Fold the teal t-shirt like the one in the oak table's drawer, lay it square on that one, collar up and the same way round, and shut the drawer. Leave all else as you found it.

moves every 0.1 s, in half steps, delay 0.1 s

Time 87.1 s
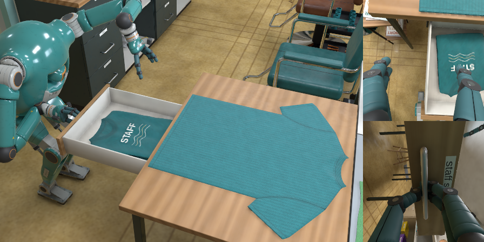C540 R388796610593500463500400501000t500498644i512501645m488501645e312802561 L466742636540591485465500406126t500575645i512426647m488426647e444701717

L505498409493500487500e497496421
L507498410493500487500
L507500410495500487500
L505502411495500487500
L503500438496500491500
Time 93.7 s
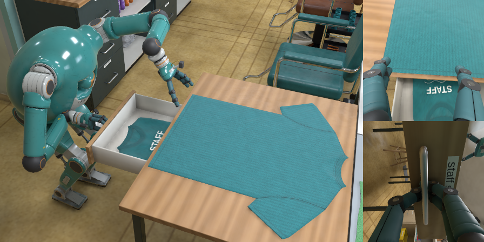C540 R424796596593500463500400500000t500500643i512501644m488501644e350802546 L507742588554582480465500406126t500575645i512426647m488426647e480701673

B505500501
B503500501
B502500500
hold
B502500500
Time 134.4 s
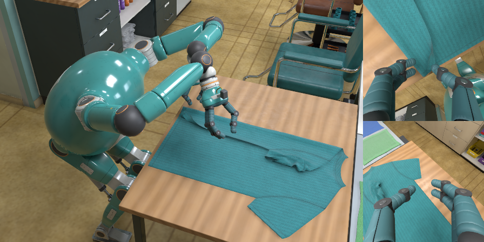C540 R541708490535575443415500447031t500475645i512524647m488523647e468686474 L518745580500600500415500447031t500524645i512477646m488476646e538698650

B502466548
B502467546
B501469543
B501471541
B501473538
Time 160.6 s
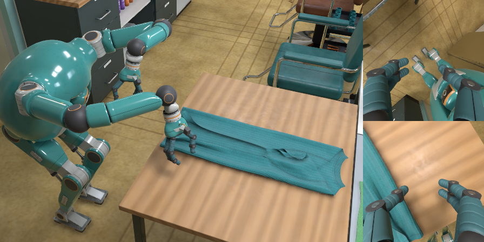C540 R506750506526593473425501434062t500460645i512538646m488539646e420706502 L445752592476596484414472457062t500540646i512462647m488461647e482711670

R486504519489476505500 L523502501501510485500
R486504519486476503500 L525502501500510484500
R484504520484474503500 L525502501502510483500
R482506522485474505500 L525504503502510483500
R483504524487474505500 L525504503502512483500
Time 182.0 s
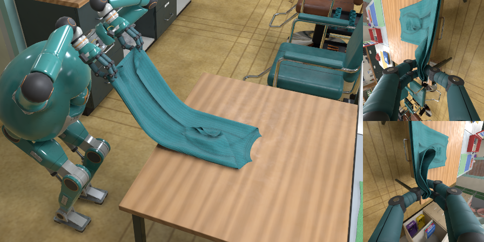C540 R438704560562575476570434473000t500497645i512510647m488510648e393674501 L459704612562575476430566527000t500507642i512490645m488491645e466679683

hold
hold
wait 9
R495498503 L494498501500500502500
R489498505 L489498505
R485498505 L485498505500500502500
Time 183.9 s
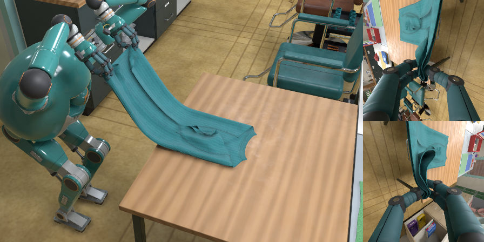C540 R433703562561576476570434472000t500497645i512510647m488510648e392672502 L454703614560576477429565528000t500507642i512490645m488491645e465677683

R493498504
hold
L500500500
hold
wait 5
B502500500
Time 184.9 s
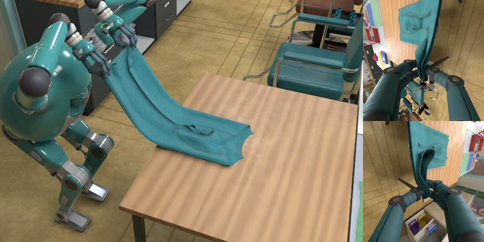C540 R431703563560576476571435472000t500497645i512510647m488510648e392671503 L452703615560577477429564528000t500507642i512490645m488491645e464677682

B510499500
B522499499
R505502497500500502500 B534499499
B544499499
B552499499
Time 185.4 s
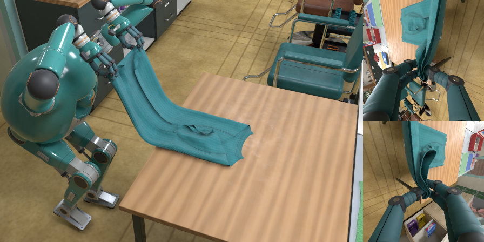C540 R444703557560576476571435472000t500497645i512510647m488510648e404671497 L465703609560576477429565528000t500507642i512490645m488491645e477677677

B558498498
L502500500 B562498498
B563498498
B563498498
B560498498
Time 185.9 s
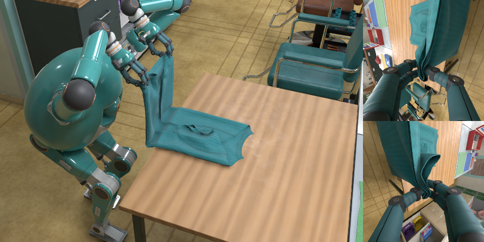C540 R472703545560576476571436472000t500497645i512510647m488510648e428671487 L493703597560577476429564528000t500507642i512490645m488491645e502677666

R500500500 B554498499
B546498499
B537499499
B527499499
B515500500
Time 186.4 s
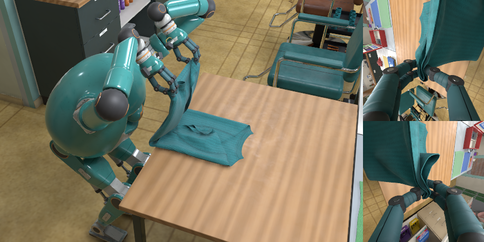C540 R497703533559577476571436471000t500497645i512510647m488510648e456671474 L519703585560577476429564529000t500507642i512490645m488491645e531677653

hold
hold
hold
hold
hold
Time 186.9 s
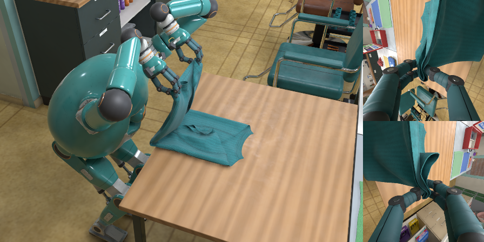C540 R497703533560576476571435471000t500497645i512510647m488510648e457671474 L519703585560576476429564529000t500507642i512490645m488491645e532677652

hold
hold
hold
hold
hold
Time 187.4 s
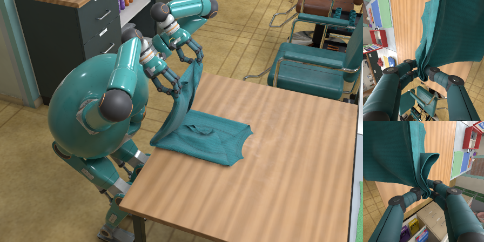C540 R497703533560576476571436471000t500497645i512510647m488510648e457671474 L519703585560577476429564529000t500507642i512490645m488491645e532677652

hold
hold
hold
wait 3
R502502500 L502502500
R515508495501500504500 L515508495501500504500
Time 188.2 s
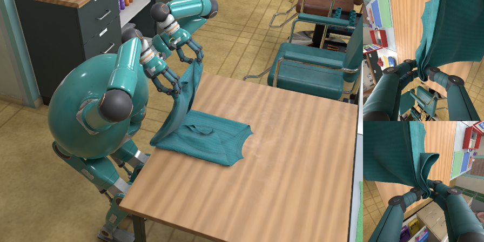C540 R497703533560576476571436471000t500497645i512510647m488510648e457671474 L519703585560577476429564529000t500507642i512490645m488491645e532677652

R528514488504500509500 L528514488504500509500
R535518484505500511500 L535520484505500511500
R537522482505500511500 L537522484505500511500
R539524483505500511500 L540524485505500511500
R541524483505500511500 L539526483505502513500
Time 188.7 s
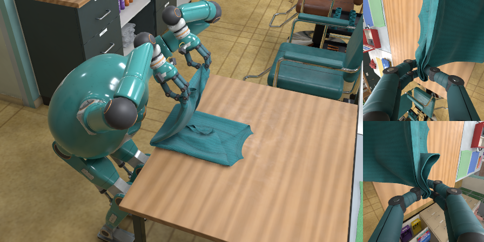C540 R505708530552582478577443469000t500497645i512510647m488510648e461676471 L527708582553582479424557531000t500507642i512490645m488491645e536682652

R541528483507500513500 L541528483505502513500
R541530481507502513500e510522490 L541532483505500513500
R541534481505502515500 L541534481505500515500e510518500
R539536483505500515500 L541536483507500515500e503506503
R539536483507500515500 L542536485507500515500t500481489e504508499
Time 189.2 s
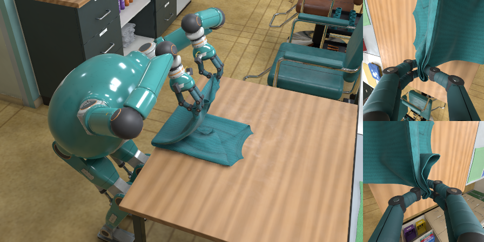C540 R517716525540590483583456466000t500497645i512509647m488510648e465683468 L538716577540590483417544534000t500507642i512490645m488491645e540689651

R539538483507500515500 L539538483505502515500
R541542483508500517500 L537542484506502517500
R539546483506500519500 L539546483508500519500
R537548484506500519500 L540548485508500519500
R537548484508500519500 L536550486508500519500
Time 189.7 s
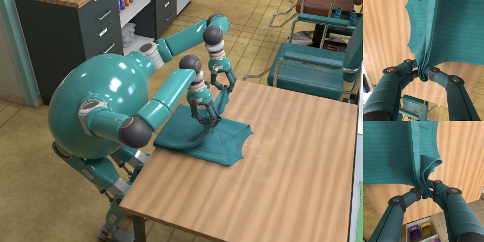C540 R528729520522597490590476463000t500497645i512509647m488510648e472693467 L550729572523597491411525538000t500507642i512490645m488491645e544696647

R536550486508500519500 L534550486508500519500
R532550487508500517500 L532550487506500519500
R528550488508500517500e519524504 L530550487506500517500
R526550488508500517500e520520508 L526548488508500517500
R524546489508500519500e523524509 L525546491508500519500
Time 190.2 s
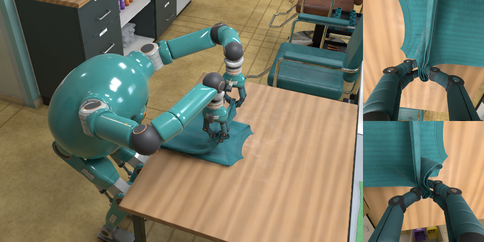C540 R536743517505600498592495462000t500497645i512509647m488509648e479700469 L558743568505600498408505539000t500507642i512490645m488491645e548704641

R523546491508500519500 L523546491508500519500
R521544491506500517500 L519544492508500519500
R517542492506500517500 L517542492508500517500
R515538493508500517500 L515540495506500517500
R515538493508500517500 L513538495506500517500
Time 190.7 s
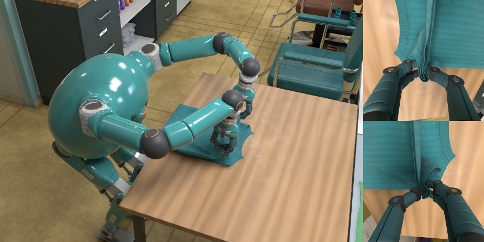C540 R541754515489599505592512462000t500497645i512509647m488509648e484706472 L563754566489599505408488538000t500507642i512490645m488492645e550709634

R513536495505500515500 L511534495507500515500
R510530498505500513500 L509530496506500511500
R505518497 L505518497504500507500
R502506498500500502500 L502506500
hold
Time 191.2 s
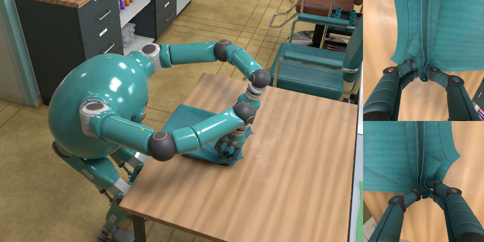C540 R543761514478597509590524463000t500497645i512509647m488509648e489712475 L565761566477597510411475537000t500507642i512490645m488492645e551715628

hold
hold
R500500500
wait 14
R502500502500500498500 L502500502500500498500
R505500503499500496500t500519488i500483491m500482491 L505500503497500497500t500487493i500513495m500511495
R507500503499500496500t500499496i500499496m500498496 L507500503497500497500t500502499i500499499m500498499
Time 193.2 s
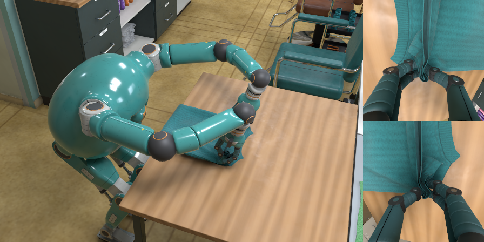C540 R544761514479597509590523463000t500497645i512509647m488510648e489712475 L565761566479597509410477538000t500507642i512490645m488492645e551715629

R507500503497500497500t500481500i500512499m500512499 L509500502499500496500t500516502i500488501m500486501
R506500501497500495500t500477501i500515500m500515500 L508500498499500496500t500519503i500485501m500484502
R506500499499500494500t500478502i500515501m500516501 L506500499499500494500t500516503i500486502m500486502e499490504
R507498496499500496500t500491500i500507500m500508500 L505500497499500494500t500507502i500493501m500493501
R507500496499500496500t500498500i500502500m500502500 L507500496499500496500i500498500m500498500
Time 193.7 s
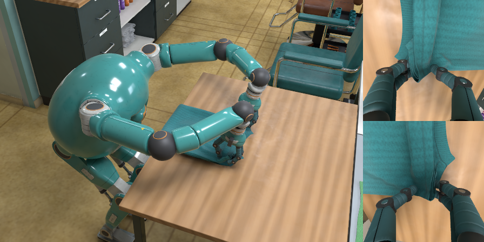C540 R545761514483598507591519462029t500476646i512523647m488523647e489712475 L567761566482598508409481538030t500524645i512477646m488478646e551714630

R510500498499500496500 L509500496497500497500
R511500495499500496500t500503500i500498500m500498500 L511500495497500497500t500499500
R515500495497500497500t500501500i500499500m500499500 L513500495499500496500
R517500494497500495500 L515500495499500494500
R517500494i500501500 L517500494
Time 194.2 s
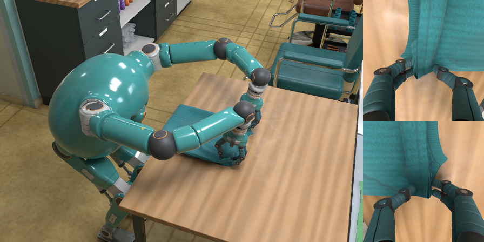C540 R548761513486599506591515462032t500475645i512524646m488524647e490712476 L570761565486599506409485538033t500526646i512476646m488476646e550713629

R517500494499500496500 L519498494499500496500
R519498492499500494500 L519498494499500494500
R519494492 L519496494497500495500
R515488495497500497500 L515488493497500497500
R511480495497500495500 L513478495499500496500
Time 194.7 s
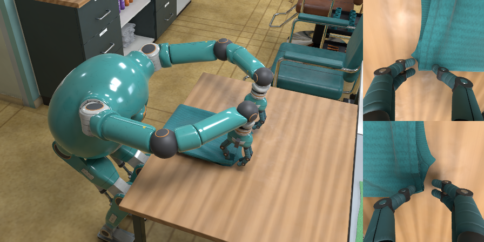C540 R553761511490599505592511462032t500475645i512525646m488524647e491711478 L575761563490599505408489538033t500526646i512476646m488476646e550713627

R507466496 L507466496499500496500
R506458499499500496500 L503458497499500496500
R502472502 L502472500499500496500
R500490500
hold
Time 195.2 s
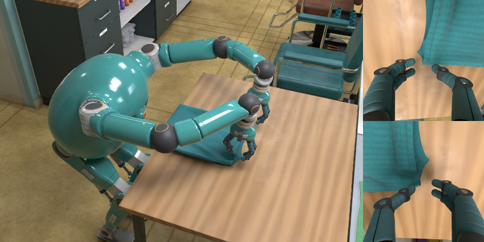C540 R555753510494600503592507462032t500475645i512525646m488524647e491708480 L577753562494600503408493538033t500525646i512476646m488476646e549709626

L500500500
B499500500
B496500500
B489500500
B481500500
B473501500
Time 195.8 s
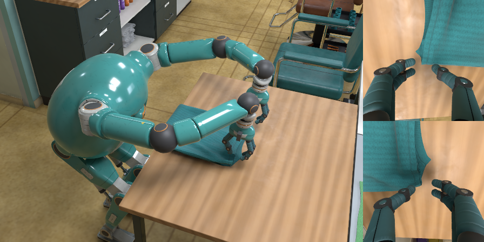C540 R554753511493600503592507462032t500475645i512525646m488524647e489708480 L576753563494600504408493538033t500525646i512476646m488476646e547709626

B465501501
B459501501
B453501500
B447501500
B443501501
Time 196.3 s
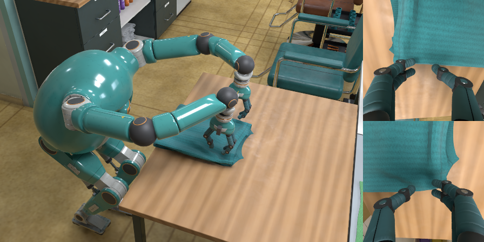C540 R533753520493600503592507462032t500475645i512525646m488524647e466708491 L554753572494600504408493538033t500525646i512476646m488476646e523709637

B439501501
B435501501
B432501501
B431501500
B430501500
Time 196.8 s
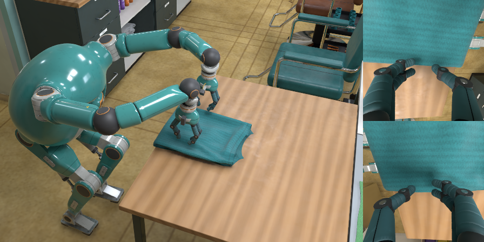C540 R504753533494600503592507462032t500475645i512525646m488524647e440708502 L525753585494600503408493538033t500525646i512476646m488476646e497709648

B430501501
B431501501
B433502501
B436502501
B440501501
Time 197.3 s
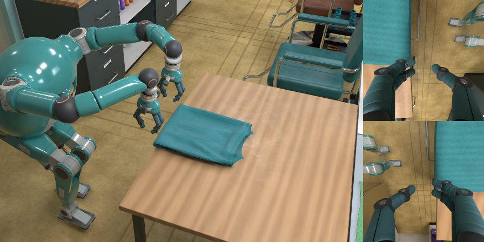C540 R468753548494600503592507463032t500475645i512525646m488524647e404708517 L489753600494600503408493538033t500525646i512476646m488476646e461709663

B444501500
B449501500
B455501500
B461500501
B468500501
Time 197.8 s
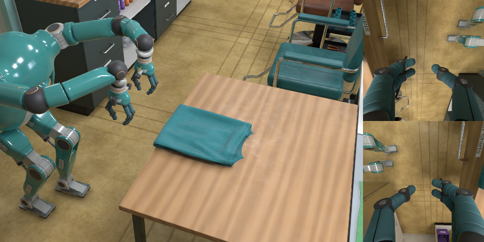C540 R440752560494600503592507463032t500475645i512525646m488524647e377708528 L462752612494600503407493537033t500525646i512476646m488476646e434709675

B476500500
B483501500
B491501500
hold
hold
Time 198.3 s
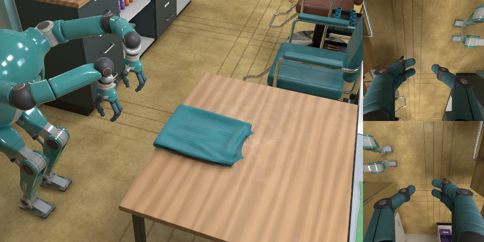C540 R429752565494600503593507463032t500475645i512525646m488524647e366708533 L450752617494600503407493537033t500525646i512476646m488476646e422709680

R511504502496500491500t500496500i500503500m500504500 L511500494496500493500t500503499i500497500m500497500
R518506506492500481500t500494500i500506500m500506500 L521496491495500485500t500511499i500489500m500489500
R522508507491500475500 L524494489494500483500t500511500
R528514506490500474500t500497500 L528496486492500481500i500492500
R532520507487500470500 L531498485491500479500
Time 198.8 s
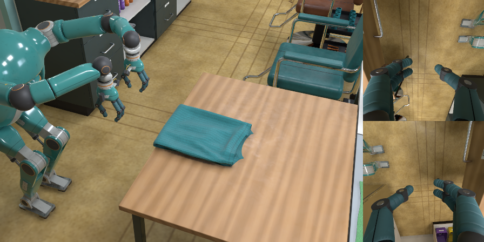C540 R434754566508600497592491463043t500469645i512530647m488529647e364708531 L455752614505600499407505537052t500535645i512467646m488467647e422708681

R536522513487498468500m500501500 L533496484491500477500
R540526514487498468500 L533496484491500475500
R542532513487500468500 L535496484491500475500
R546536512486500466500 L537496484489500476500
R548538514486498466500 L537496482488500474500
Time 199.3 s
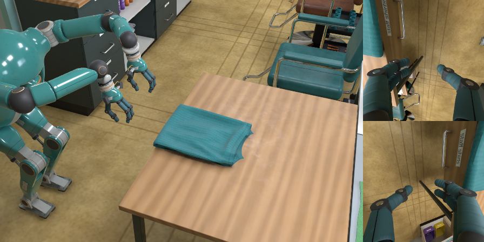C540 R444761568534593486586463466044t500469645i512531647m488530647e365710531 L464751610524597491410526536055t500537646i512465646m488465646e422708682

R551540516489498468500 L535496482490500474500
R551542516489500470500 L535496484491500475500
R552546515490500474500 L535498484491500475500
R555552517491500475500 L533498484491498475500
R554554515491500477500 L531496485491500477500
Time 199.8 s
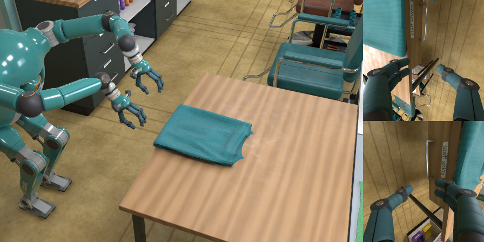C540 R459772572559577477572436472044t500469645i512531647m488530647e369718535 L475750605546587482419549532055t500537646i512464646m488465646e423710684

R552556515491500479500 L530496485491500479500
R550552514492500481500 L528498488492500481500
R544546513494498483500 L522500489493500485500
R526526507 L513500495496500491500
R508508500499500496500
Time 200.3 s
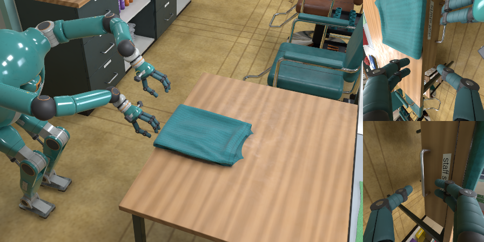C540 R474786576573563472559422477044t500469645i512531647m488530647e375730546 L483749601561576476430566527055t500537646i512464646m488465646e423712685

hold
R498500500
hold
hold
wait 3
R509508496t500505500i500495500m500495500
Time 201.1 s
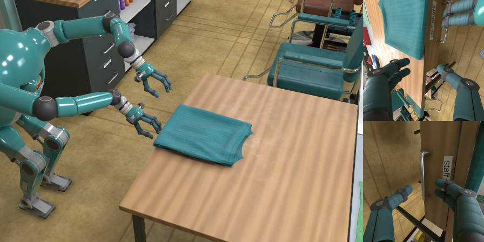C540 R475787576574561472557421478044t500469645i512531647m488530647e376731547 L483749601562574476431567527055t500537646i512464646m488465646e423712685

R519518492
R525524491t500505500i500495500m500495500 L500500500
R526524490t500504500i500495500m500495500
R528526488t500506498i500495499m500495499
R526526488t500502500i500498500m500498500
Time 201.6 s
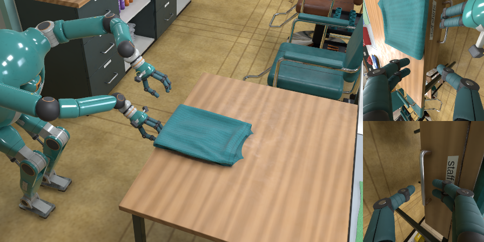C540 R480791574574562472557421478033t500475645i512525647m488525647e377735550 L483749601562574476431567527055t500537646i512464646m488465646e423712685

R525522491t500507499i500495499m500494499
R521518491t500498501i500501500m500500501
R511512495t500498501i500501501
hold
R500500500498500500500
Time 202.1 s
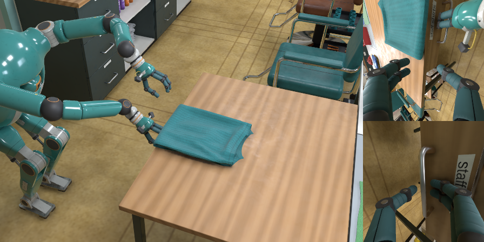C540 R486797572574562472557421477028t500477645i512523647m488521647e378739556 L483749601562574476431567527055t500537646i512464646m488465646e423712685

Rm500501500
hold
Rt500505500i500495500m500494500
Ri500494500
Rt500506500i500494500m500493500
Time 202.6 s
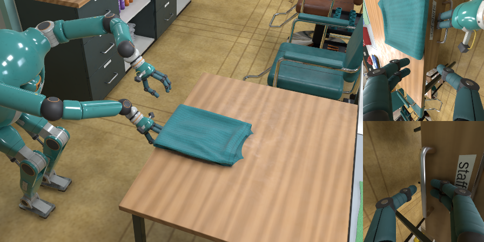C540 R486797572573562471558421478022t500480646i512520647m488518647e378739556 L483749601562574476431567527055t500537646i512464646m488465646e423712685

Rt500505500i500494500m500493500
Rt500505500i500494500m500493500
Rt500505500i500494500m500493500
Rt500505500i500494499m500493499
Rt500505500i500494499m500493499
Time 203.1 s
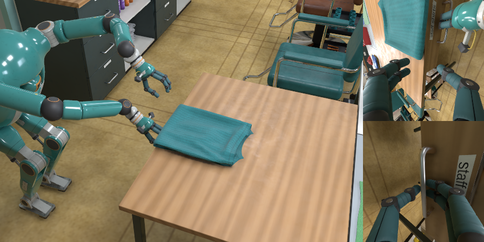C540 R486797572573562471558421478007t500487646i512512647m488510647e378739556 L483749601562574476431567527055t500537646i512464646m488465646e423712685

Rt500505500i500494500
Rt500505500i500495500
Rt500503499i500498499m500498499
Rt500511494i500493496m500491496
Rt500520488i500486492m500484491
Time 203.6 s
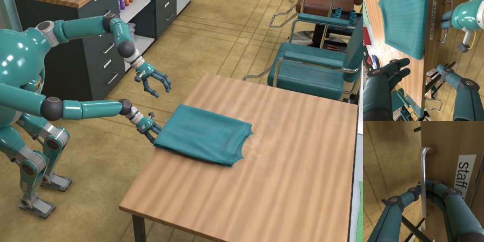C540 R486797572573562471558421478000t500493645i512505646m488504646e378739556 L483749601562574476431567527055t500537646i512464646m488465646e423712685

Rt500524485i500482490m500480489
Rt500522486i500484491
R497494503
R485494507
R472494512502500500500
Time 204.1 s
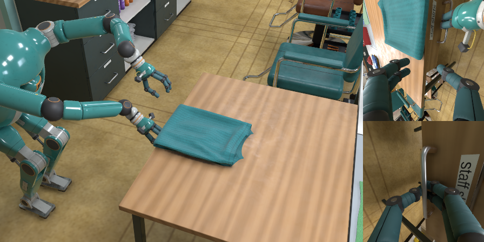C540 R486797571573562471558421478000t500497643i512503644m488502645e378740556 L484749601562574476431567527055t500537646i512464646m488465646e423712685

R461494517502500502500
R453492521t500520487i500483491
R450492523
R448494524500500502500
R446494524
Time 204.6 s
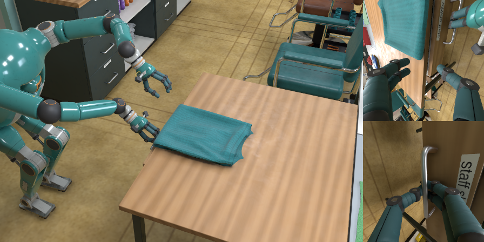C540 R476797575572563471558422477000t500497643i512504645m488503646e376737549 L484749601562575476431567527055t500537646i512464646m488465646e423712685

R444492525
R442492525502500502500
R442492525
R440494525
R438494526502500502500
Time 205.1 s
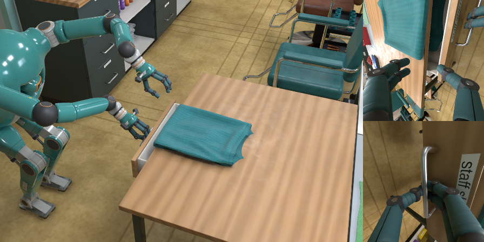C540 R464797580572563472559423477000t500497643i512503645m488503646e374736544 L484749601562575476431567527055t500537646i512464646m488465646e423712685

R439492528503500503500
R439492528501500506500
R439492528501500506500
R438492526503500505500
R438492526503500505500
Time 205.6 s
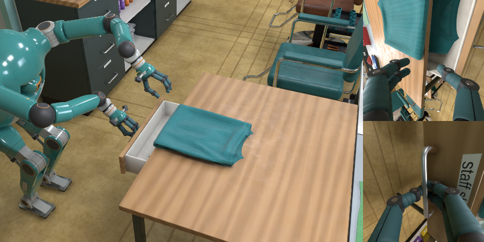C540 R452797584569566472562425476000t500497643i512503645m488503646e373735541 L484749601562575476431567527055t500537646i512464646m488465646e423712685

R439492528503500505500
R441492527503498505500
R442492525503498505500
R442492525503500505500
R444492525503500505500e500490498
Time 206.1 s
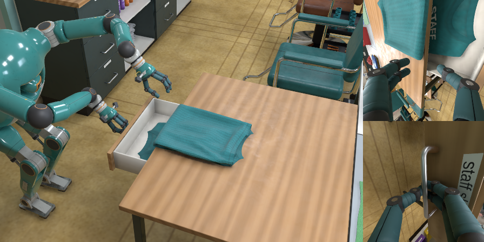C540 R440797589566570474565429474000t500497643i512503645m488503646e372734539 L484749601562575476431567527055t500537646i512464646m488465646e423712685

R446492524501500506500e502488502
R450494523501500506500
R452492523503498505500
R455492520503498505500
R467492516
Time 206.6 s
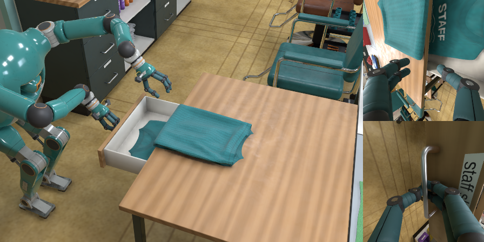C540 R430798593563574475569433473000t500498643i512503645m488503646e372733539 L484749601562575476431567527055t500537646i512464646m488465646e423712685

hold
hold
hold
R474492514
R461492519503500503500
R452492523503500505500
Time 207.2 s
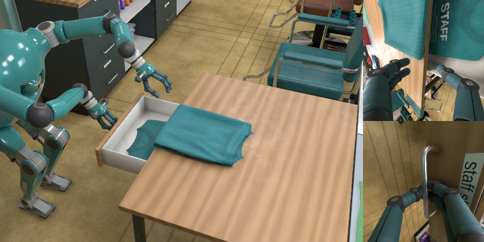C540 R428798594562574475569433473000t500498643i512504645m488503646e372733539 L484749601562575476431567527055t500537646i512464646m488465646e423712685

R450492523503498505500
R446492524503498505500
R444492527504498507500
R442490527502498508500
R441490527502498508500
